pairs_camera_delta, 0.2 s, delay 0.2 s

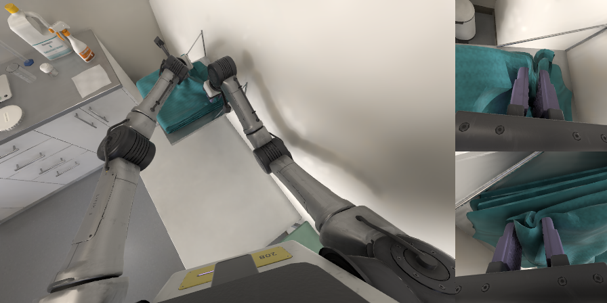R -60 -244 662, -24 10 96, -82 50 -26, 28. L -202 -393 680, -9 -59 80, 91 -38 -18, 10. Base. Head -14 72. Camera 961, 0 -31 -95

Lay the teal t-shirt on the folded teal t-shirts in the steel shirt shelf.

R: position x=+6 y=-3 z=+3 rotation rx=-0.2 ry=+0.0 rz=+0.0 grip=+8 | L: position x=+0 y=+0 z=+0 rotation rx=+0.1 ry=+0.1 rz=+0.0 grip=-5 | base forward=+0 left=+0 turn_left=+0.0 | head pan=+0.0 tilt=+10.9
